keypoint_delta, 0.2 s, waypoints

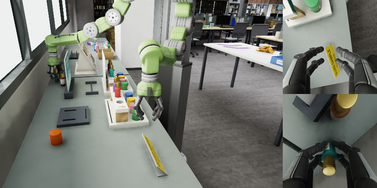R -603 494 1430, 0 100 0, -54 0 -84, 9, tips 18 -13 147, 18 12 147, -18 13 147, -18 -15 147. L 38 407 734, 1 100 0, 100 -1 -5, 32, tips 19 24 147, 18 -24 147, -18 -24 147, -18 24 147. Base. Camera 536, 1 39 92, 100 -3 0

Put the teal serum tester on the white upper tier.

R503467479496499491506499507t500506498i500493496m500490496r500510496 L501500500494500500503500500i500500500m500500500r500500500 B500500500
